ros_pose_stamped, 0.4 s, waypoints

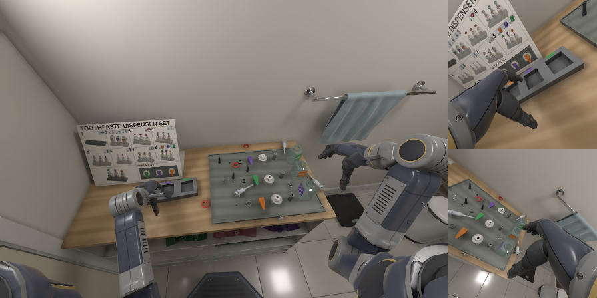R 411 -362 289, 0 0 -100, 100 9 0, 96, tips 15 -12 123, 21 106 124, 4 106 125, -13 107 122, -28 104 102. L 435 266 77, 0 0 -100, -98 -19 0, 96, tips 15 11 123, 23 -103 125, 6 -106 125, -10 -40 66, -22 -39 59. Base. Head -2 47. Camera 111 -4 728, 68 -2 -74, -3 -100 0
right_pose: {position: {x: 0.4114, y: -0.3616, z: 0.2890}, orientation: {x: -0.675, y: -0.738, z: 0.000, w: 0.000}}
right_gripper: {position: 0.0960}
right_thumb: {thumb_x: 0.0150, thumb_y: -0.0120, thumb_z: 0.1231}
right_index: {index_x: 0.0211, index_y: 0.1057, index_z: 0.1242}
right_middle: {middle_x: 0.0040, middle_y: 0.1062, middle_z: 0.1253}
right_ring: {ring_x: -0.0125, ring_y: 0.1067, ring_z: 0.1216}
right_little: {little_x: -0.0281, little_y: 0.1044, little_z: 0.1022}
left_pose: {position: {x: 0.4351, y: 0.2658, z: 0.0765}, orientation: {x: 0.772, y: -0.635, z: 0.000, w: 0.001}}
left_gripper: {position: 0.0960}
left_thumb: {thumb_x: 0.0152, thumb_y: 0.0107, thumb_z: 0.1235}
left_index: {index_x: 0.0232, index_y: -0.1029, index_z: 0.1250}
left_middle: {middle_x: 0.0060, middle_y: -0.1056, middle_z: 0.1253}
left_ring: {ring_x: -0.0096, ring_y: -0.0400, ring_z: 0.0664}
left_little: {little_x: -0.0215, little_y: -0.0391, little_z: 0.0593}
base: {forward: 0.0000, left: 0.0000, turn_left: 0.000}
head: {pan: -0.031, tilt: 0.827}

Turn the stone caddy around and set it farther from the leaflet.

right_pose: {position: {x: 0.4120, y: -0.3601, z: 0.2893}, orientation: {x: -0.676, y: -0.737, z: 0.003, w: 0.001}}
left_pose: {position: {x: 0.4912, y: 0.2505, z: 0.0732}, orientation: {x: 0.773, y: -0.635, z: 0.000, w: 0.002}}
left_thumb: {thumb_x: 0.0151, thumb_y: 0.0097, thumb_z: 0.1242}
left_index: {index_x: 0.0232, index_y: -0.1036, index_z: 0.1254}
left_middle: {middle_x: 0.0060, middle_y: -0.1037, middle_z: 0.1253}
left_ring: {ring_x: -0.0096, ring_y: -0.0400, ring_z: 0.0655}
left_little: {little_x: -0.0214, little_y: -0.0391, little_z: 0.0592}
base: {forward: -0.0003, left: -0.0003, turn_left: 0.000}
